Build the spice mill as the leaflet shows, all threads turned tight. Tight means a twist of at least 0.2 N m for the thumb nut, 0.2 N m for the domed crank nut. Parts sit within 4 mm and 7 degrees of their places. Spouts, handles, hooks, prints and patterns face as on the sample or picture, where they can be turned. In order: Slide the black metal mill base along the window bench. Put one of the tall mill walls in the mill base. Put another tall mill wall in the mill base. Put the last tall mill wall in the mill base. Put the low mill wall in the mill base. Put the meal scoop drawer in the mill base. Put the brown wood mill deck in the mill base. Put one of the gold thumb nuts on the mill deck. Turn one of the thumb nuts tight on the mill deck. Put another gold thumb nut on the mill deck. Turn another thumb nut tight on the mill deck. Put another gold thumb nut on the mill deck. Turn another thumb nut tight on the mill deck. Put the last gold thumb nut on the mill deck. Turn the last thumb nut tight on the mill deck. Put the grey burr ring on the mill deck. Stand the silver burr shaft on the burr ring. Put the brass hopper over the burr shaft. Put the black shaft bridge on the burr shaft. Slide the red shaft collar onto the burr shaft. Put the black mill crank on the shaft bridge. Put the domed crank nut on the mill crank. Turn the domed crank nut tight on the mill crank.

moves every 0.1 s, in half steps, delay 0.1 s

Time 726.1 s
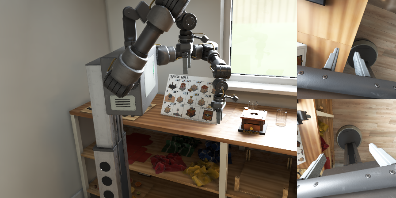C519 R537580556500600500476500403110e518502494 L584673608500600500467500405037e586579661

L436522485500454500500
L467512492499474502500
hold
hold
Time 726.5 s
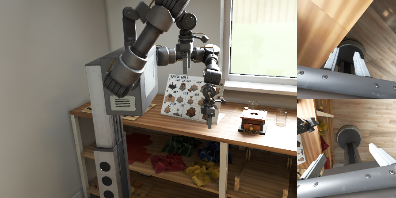C519 R537580555500600500476500403110e518502494 L573677605500600500495500400037e586582658

L500500500500500500500
hold
hold
B498500503
B493500511
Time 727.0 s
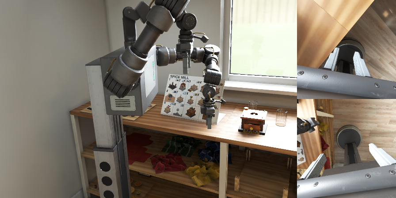C519 R537580555500600500476500403110e518502494 L573677605500600500495500400037e586582659

B485500523
L494498505 B477499535
B470499547
B464498557
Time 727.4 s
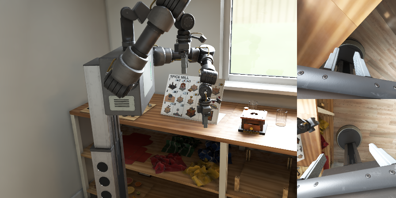C519 R532580562499600500484500401110e517502501 L564677615499600500503500400037e569582672

R494498505 B459498565
B454497571
L498498499 B452497574
B450496577
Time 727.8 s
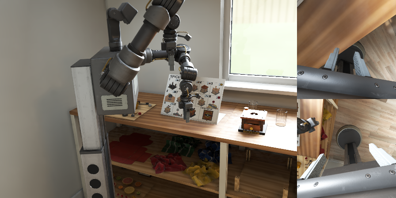C519 R515580580500600500503500400110e513502517 L537677638500600500522500402037e529582695

L498498499 B449496579
B450496577
B452497573
L501500498 B455497567
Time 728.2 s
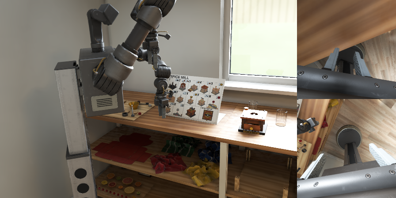C519 R492580596500600500527500404110e505502534 L499677657500600500544500410037e479582710

B459497562
B466498553
R504500499 B472498541
L506502500 B479499531
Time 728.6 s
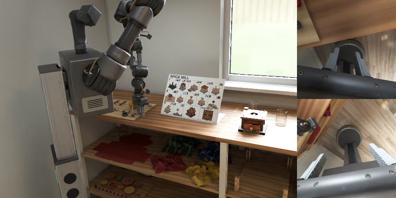C519 R470579603500600500545500411110e496502544 L465677665500600500561500421037e441582714

B487499520
R507502498 L507500498 B494499509
hold
L504500499
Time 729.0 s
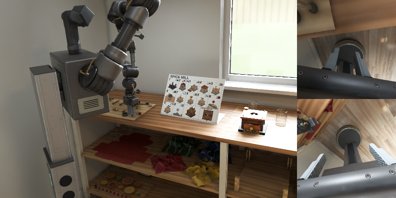C519 R466580604500600500548500412110e494502545 L459677665500600500563500423037e433582713

hold
hold
hold
hold
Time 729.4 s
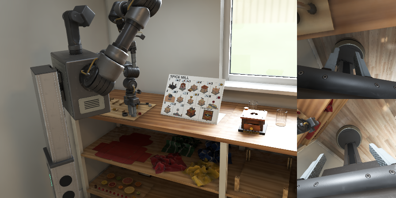C519 R466580604500600500548500412110e494502546 L460677665500600500563500423037e434582713

hold
R502500499
hold
hold
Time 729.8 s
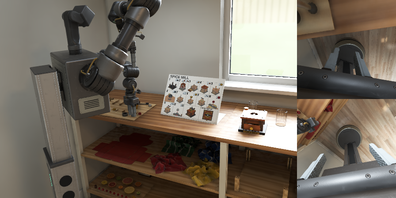C519 R467580604500600500548500412110e494502546 L460677665500600500563500423037e433582713

L497488526500482500500 B500500500
L492474554500460500500
L485460585500440500500
L476456603500428500500
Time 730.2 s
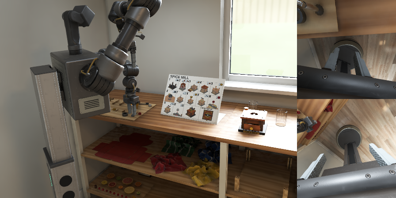C519 R467580604500600500548500412110e494502545 L459674672500600500576500435037e425579718

L466454615500420500500e397448547
L458458615500416500500e394448540
L450472614500416500500e390468534
L443492610500416500500e392494527
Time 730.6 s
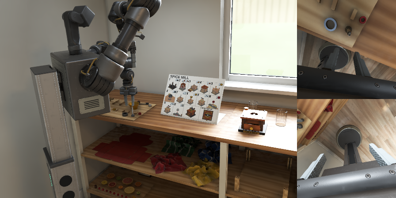C519 R466580604500600500548500412110e494502546 L453665694500600499599500483037e405571727

L434514610502418501500
L427528606499420502500
L423536600500422500500
L419538593500424500500
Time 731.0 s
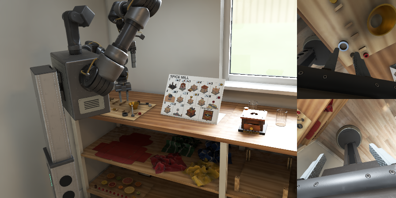C519 R466580604500600500548500412110e494502545 L440668715500600499593500538037e384575730

L416536582502428501500
L416534573502434501500
L431526557502446501500
L449520539500460500500
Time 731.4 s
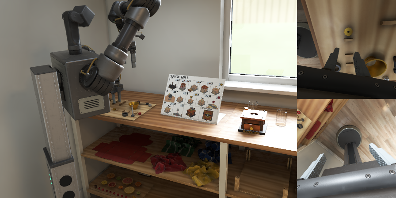C519 R466580604500600500548500412110e494502545 L424675731500600500565500576037e369579730

L473510521500480500500
hold
L500498500502500501500
hold
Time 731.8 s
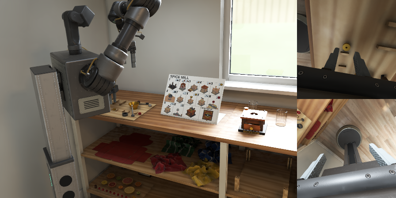C519 R466580604500600500548500412110e494502545 L419677736500600500554500584037e365579730

hold
Re507492506 L504522499e518498503
L507544498
L505556497
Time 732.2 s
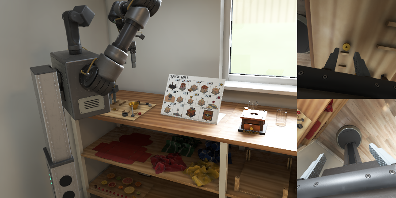C519 R466579604500600500548500412110e495501546 L420681735500600500555500584037e368579730

L503554497
L502544499
L500532500500500500500
L500518500
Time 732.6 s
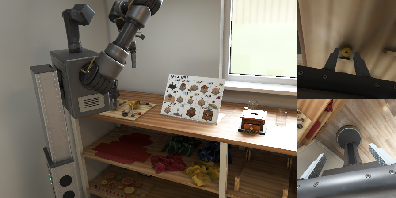C519 R466580604500600500548500412110e495501546 L420690735500600500555500584037e372583730

hold
L501500498
hold
hold
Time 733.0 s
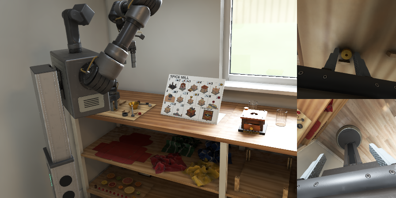C519 R466580604500600500548500412110e495501546 L420691735500600500555500584037e372584730

L500498500500500500463
hold
L500500500
hold
hold
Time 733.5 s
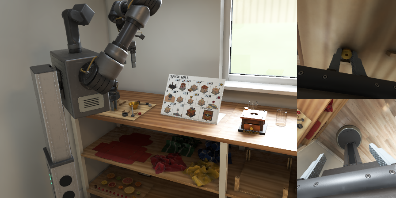C519 R466580604500600500548500412110e495501546 L420691735500600500555500584024e372584730

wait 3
L499466502500498500500
L499434510500494500500
L495416546500474500500
L488422584500452500500
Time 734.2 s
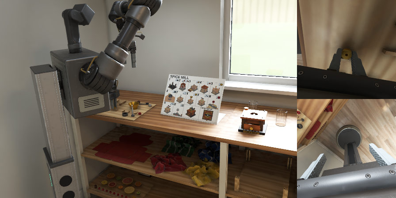C519 R466580604500600500548500412110e495501546 L420683736500600500552500585024e368580730

L480432617500436500500
Re501500498 L475442628500430500500e512478501
L470448631500430500500
L467452620502434501500
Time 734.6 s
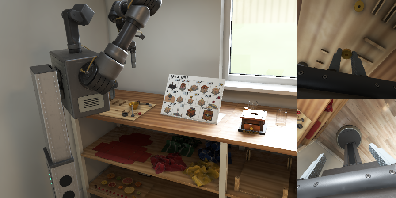C519 R466580604500600500548500412110e495501546 L416670759501600499512501599024e369576730

L470460595502446501500
L475470570501460502500
L486484540501480502500
hold
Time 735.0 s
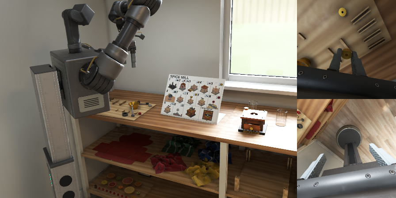C519 R466580604500600500548500412110e495501546 L411663776500600499478501598024e376575731

hold
hold
hold
B501500498
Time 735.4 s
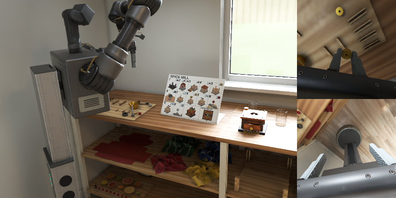C519 R466580604500600500548500412110e495501546 L411663777500600500477500597024e376575731

L500498500 B505500491
B512500481
B518500470
L511500499 B523499462
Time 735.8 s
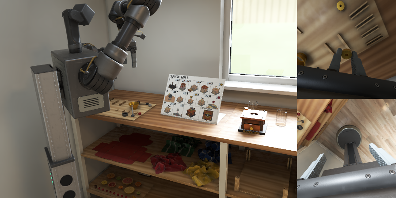C519 R469579602500600500544500410110e498501543 L421663778501600500481500598024e389575733

B528499453
R503500497 B534498445
L502500499 B538498438
B541498432
